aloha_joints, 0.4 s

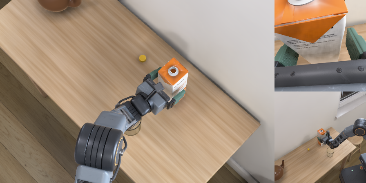R joints 35 48 109 -140 55 -15, 471 -413 888, 35 -90 -28, -93 -36 0, 94. Torso joints 490. Camera 2 -186 2253, 33 -8 -94, -36 -93 -5
[0.615, 0.841, 1.894, -2.436, 0.961, -0.267, 1.00, 0.490]

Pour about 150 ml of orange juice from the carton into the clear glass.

[0.640, 0.876, 1.826, -2.449, 0.929, -0.284, 0.78, 0.490]
